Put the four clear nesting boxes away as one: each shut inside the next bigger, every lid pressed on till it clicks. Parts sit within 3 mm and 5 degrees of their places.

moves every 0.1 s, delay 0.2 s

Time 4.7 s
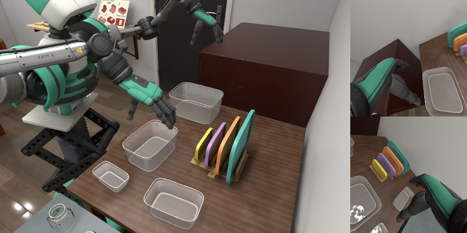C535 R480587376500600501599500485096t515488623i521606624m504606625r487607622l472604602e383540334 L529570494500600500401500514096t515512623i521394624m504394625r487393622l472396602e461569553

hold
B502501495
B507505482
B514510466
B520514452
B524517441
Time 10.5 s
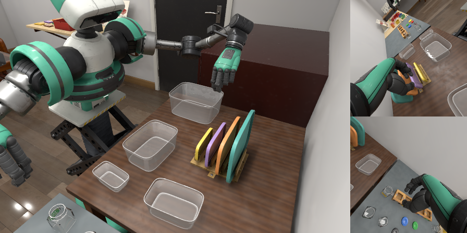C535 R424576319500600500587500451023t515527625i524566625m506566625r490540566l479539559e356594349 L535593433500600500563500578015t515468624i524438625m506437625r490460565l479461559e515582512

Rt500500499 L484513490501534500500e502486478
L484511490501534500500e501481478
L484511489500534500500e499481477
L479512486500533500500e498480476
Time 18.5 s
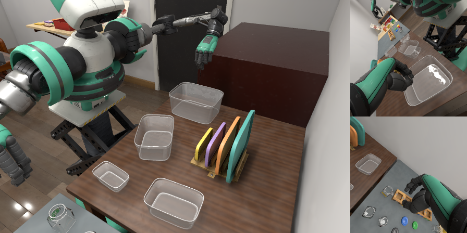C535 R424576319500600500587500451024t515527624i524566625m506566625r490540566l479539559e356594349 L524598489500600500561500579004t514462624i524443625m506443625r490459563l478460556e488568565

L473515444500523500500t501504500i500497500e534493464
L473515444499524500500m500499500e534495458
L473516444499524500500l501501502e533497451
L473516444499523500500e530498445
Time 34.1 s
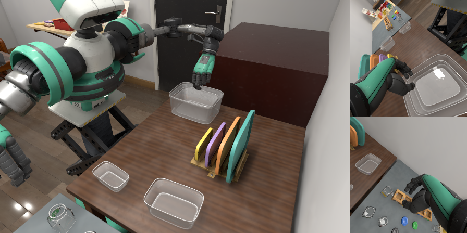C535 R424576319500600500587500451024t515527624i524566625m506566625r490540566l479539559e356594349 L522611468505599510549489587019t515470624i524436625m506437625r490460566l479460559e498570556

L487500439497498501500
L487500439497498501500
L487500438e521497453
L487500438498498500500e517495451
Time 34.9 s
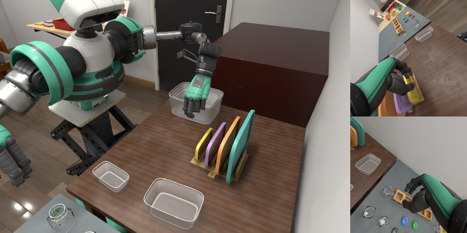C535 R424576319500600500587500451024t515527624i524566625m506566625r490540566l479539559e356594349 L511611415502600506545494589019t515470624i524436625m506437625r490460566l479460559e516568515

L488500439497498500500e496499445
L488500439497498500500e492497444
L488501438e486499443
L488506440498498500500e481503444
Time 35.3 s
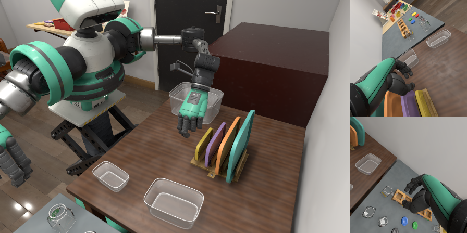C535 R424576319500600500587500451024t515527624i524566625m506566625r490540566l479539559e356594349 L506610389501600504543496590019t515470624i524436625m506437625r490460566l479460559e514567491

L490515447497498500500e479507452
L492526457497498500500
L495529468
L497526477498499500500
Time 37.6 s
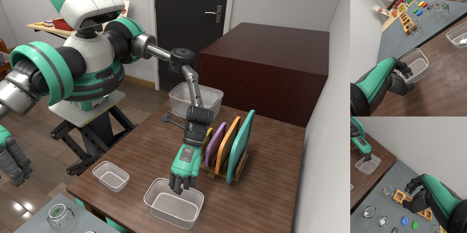C535 R424576319500600500587500451024t515527624i524566625m506566625r490540566l479539559e356594349 L501638362500600500540500592018t515470624i524436625m506437625r490460566l479460559e502581466

Lt500495500i500506500m500505500
Lt500495500i500506500m500505500
Lt500495500i500506500m500505500
Lt500495500i500505500m500505500
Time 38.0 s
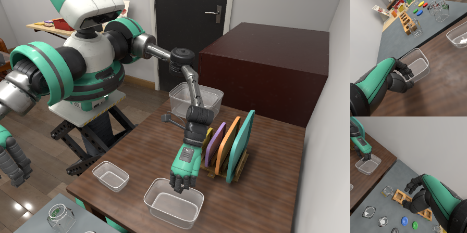C535 R424576319500600500587500451024t515527624i524566625m506566625r490540566l479539559e356594349 L501638362500600500540500592004t515463625i524444626m506444626r490460566l479460559e502581466

Lt501492497i499504498m500503498r500500499
Lt502484493i497507496m500506496r500500497l500500497
Lt503478490i497510495m499509494
Lm499509495r500500497
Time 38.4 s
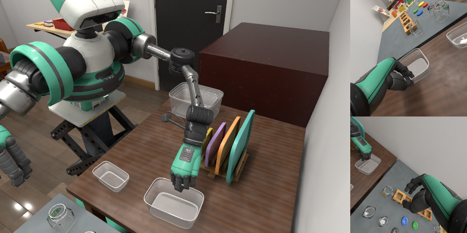C535 R424576319500600500587500451024t515527624i524566625m506566625r490540566l479539559e356594349 L501638362500600500540500592000t515461625i524447626m506446626r490460566l479460559e502581466

Li498511496m499510495r500500497l501499498
Lr500500497l501499498
Lr500500497l501499498
Lr500500497l500500498
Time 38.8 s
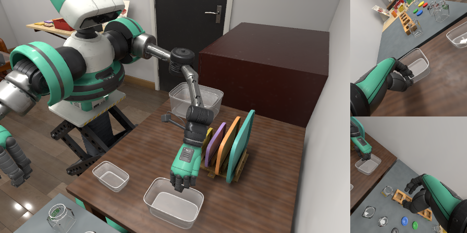C535 R424576319500600500587500451024t515527624i524566625m506566625r490540566l479539559e356594349 L501638362500600500540500592000t515460624i525447626m506447625r490460561l479460555e502581466

hold
Lr500499498l500500498
hold
L500494500
L500484501i496511495r499499499l500499499
L499470502
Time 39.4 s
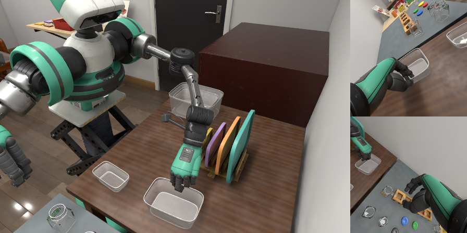C535 R424576319500600500587500451024t515527624i524566625m506566625r490540566l479539559e356594349 L501638362500600500540500592000t515460624i525447626m506447625r490459558l479459552e503580466

L498457505
L498447508r500499499e508473509
L497442511e507470510
L493446520e510473518
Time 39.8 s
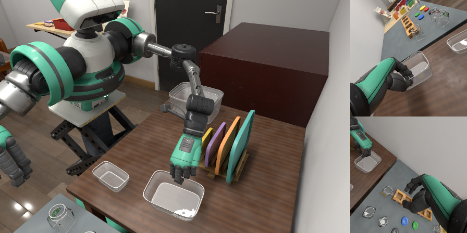C535 R424576319500600500587500451024t515527624i524566625m506566625r490540566l479539559e356594349 L501623363500600500540500592000t515459624i523447626m506446625r490458557l478458551e505572468

L488455532500501500500e514477529
L485472545500502501500e518485542
L484486554500502501500
L488497559501502501500
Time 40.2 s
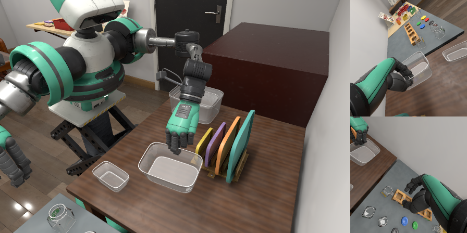C535 R424576319500600500587500451024t515527624i524566625m506566625r490540566l479539559e356594349 L497602374501600499541500591000t515459624i523447626m506446625r490458556l478458551e511562481

L495499561501502501500
L504501561501502501500e506504558
L512501560e501504558
L517501559501502501500e496505556
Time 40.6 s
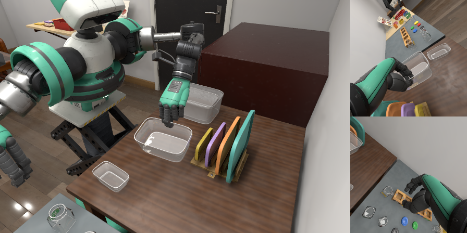C535 R424576319500600500587500451024t515527624i524566625m506566625r490540566l479539559e356594349 L493600399500600499543501590000t515459624i523447626m506446625r490458556l478458551e516563505

L520502558
L521501557501502500500t502481492r500499499
L521501557
L521500558501502501500
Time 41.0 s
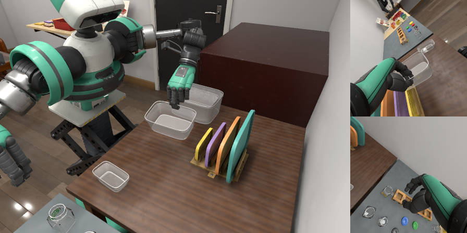C535 R424576319500600500587500451024t515527624i524566625m506566625r490540566l479539559e356594349 L500600423500600499545501589000t515459624i523447626m506446625r490458556l478458551e512566530

L522500558501502501500
L522501558501502501500
L521501557
L521501557501502500500
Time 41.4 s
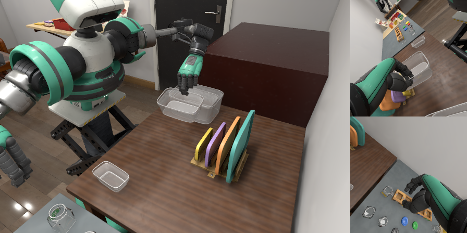C535 R424576319500600500587500451024t515527624i524566625m506566625r490540566l479539559e356594349 L509600448500600499547501588000t514459624i523447626m506446625r490457556l478458551e502569550

L522501558501502500500
L522501558501502500500
L522500558
L520500553501502501500
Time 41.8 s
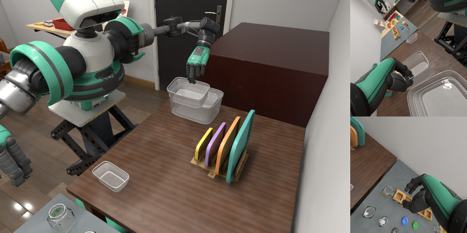C535 R424576319500600500587500451024t515527624i524566625m506566625r490540566l479539559e356594349 L518600473500600499549501587000t514459624i523447626m506446625r490457556l478458551e490569564

L517501545
L512501531
L506500515
hold
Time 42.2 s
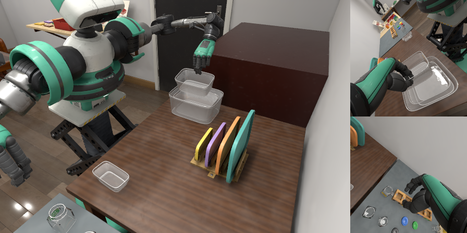C535 R424576319500600500587500451024t515527624i524566625m506566625r490540566l479539559e356594349 L525600494500600499550501586000t514459624i523447626m506446625r490457556l478458551e482568569

hold
hold
L499516498
L499532497
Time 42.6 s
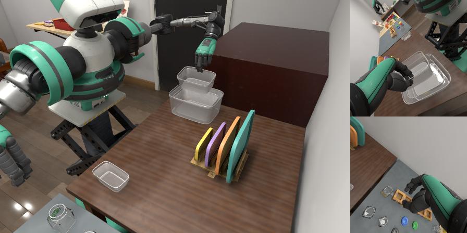C535 R424576319500600500587500451024t515527624i524566625m506566625r490540566l479539559e356594349 L526600495500600500551500586000t514459624i523447626m506446625r490457556l478458551e482568569

L499542498
L500544499
L500542500
L500537500
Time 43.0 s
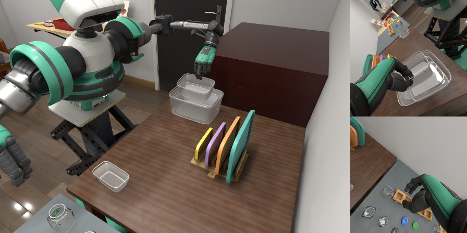C535 R424576319500600500587500451024t515527624i524566625m506566625r490540566l479539559e356594349 L526617495499600500551500586000t514459624i523447626m506446625r490457556l478458551e481569570

L499529500501500498500
L499522499504500497500
L499516499509500494500
L498513498513500492500
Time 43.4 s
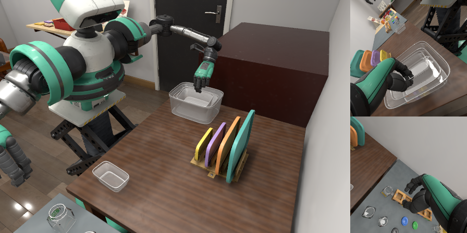C535 R424576319500600500587500451024t515527624i524566625m506566625r490540566l479539559e356594349 L526629495501600502551498586000t514459624i523447626m506446625r490457556l478458551e482570569

L498511497516499491500
L498510497515500491500
L499506498509500494500
L500502499503500497500
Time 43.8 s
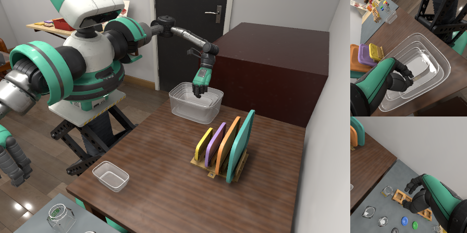C535 R424576319500600500587500451024t515527624i524566625m506566625r490540566l479539559e356594349 L525635494511597522549475584000t514460624i523448625m506447625r490457556l478458551e485571567

Li499509496
hold
Lt502484494i499506497m500507496
Lt500494498i499502499m500502499
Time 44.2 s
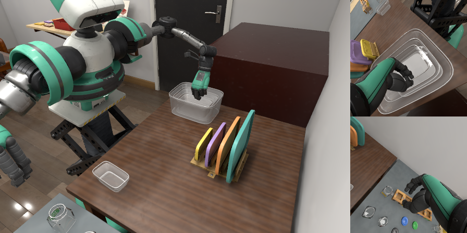C535 R424576319500600500587500451024t515527624i524566625m506566625r490540566l479539559e356594349 L526636494516595526548470582000t515462624i524448625m506447624r490457556l478458551e485571567

Lt500501500i499499500m500499500
Lt500501500i499499500m500498500
Lt500501500i499498500m500498500
Lt500502500i500498500m500497500
Lt500504499i500494500m500495500r500501501l500501501
Lt500504500r500501502l500502504
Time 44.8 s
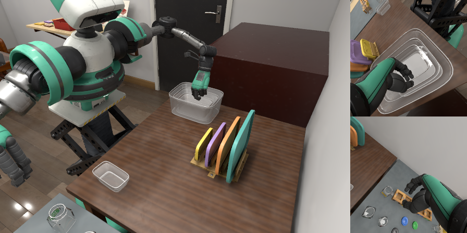C535 R424576319500600500587500451024t515527624i524566625m506566625r490540566l479539559e356594349 L526636494516595526548469582004t514464625i523446625m506445624r490457556l478458551e485571567

Lt501502500m500497501r500502506l500501503
Li501498501m500498501r500501504l501501505
Ll501501504
Lr500502503l501501504
